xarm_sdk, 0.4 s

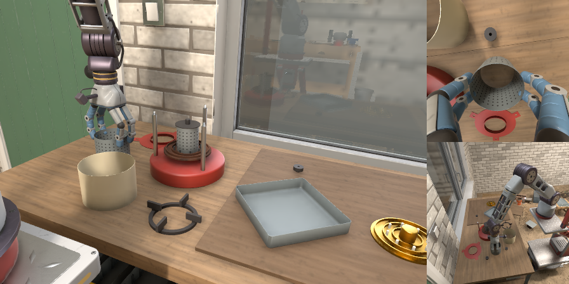R 739 215 80, 0 0 -100, 13 99 0, 80, tips 19 -50 146, 18 47 147, -18 47 146, -18 -50 146. Camera 119 -330 402, 86 33 -39, 38 -93 4
arm.set_servo_cartesian([739.2, 214.7, 80.5, 180.0, -0.1, 172.7])
arm.set_gripper_position(540)
arm.move_thumb(18.9, -49.6, 146.4)
arm.move_index(18.4, 46.6, 146.6)
arm.move_middle(-18.4, 46.8, 146.3)
arm.move_ring(-18.4, -49.9, 146.2)

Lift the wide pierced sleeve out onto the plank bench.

arm.set_servo_cartesian([739.3, 214.4, 70.4, 179.8, 0.1, 172.7])
arm.set_gripper_position(567)
arm.move_thumb(19.0, -51.7, 146.4)
arm.move_index(18.4, 48.8, 146.6)
arm.move_middle(-18.4, 49.0, 146.3)
arm.move_ring(-18.4, -52.0, 146.1)
